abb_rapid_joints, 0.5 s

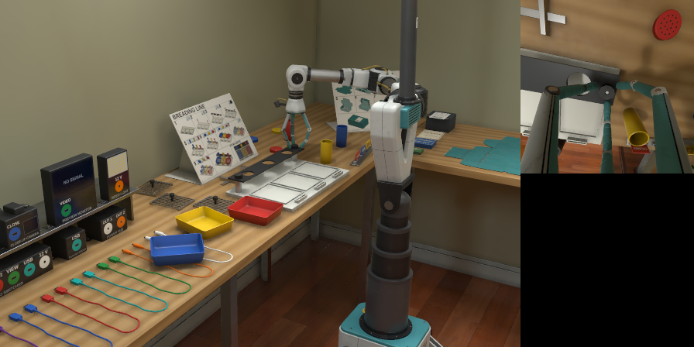R joints 91 55 -83 91 -91 95 -35, 553 -271 939, 0 0 -100, -33 -94 0, 41, tips 0 -27 199, 23 14 199, -23 14 199. Torso joints 322. Base. Camera -685 2014 1794, 49 -80 -35, -85 -53 0
MoveAbsJ [91.0,55.4,-83.4,91.1,-91.3,94.8,-34.9], vmax, fine, tool0;
g_MoveTo 40.5;
Set_thumb [0.0,-26.7,199.3];
Set_index [22.9,13.6,199.3];
Set_middle [-23.0,13.5,199.4];
Set_torso [322.4];
Set_base [0.0,0.0,0.0];

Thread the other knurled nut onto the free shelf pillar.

MoveAbsJ [90.4,55.2,-82.5,91.0,-91.7,95.4,-89.6], vmax, fine, tool0;
g_MoveTo 27.3;
Set_thumb [0.0,-19.5,199.3];
Set_index [16.5,10.0,199.3];
Set_middle [-16.2,8.9,199.4];
Set_base [0.0,-0.1,0.0];
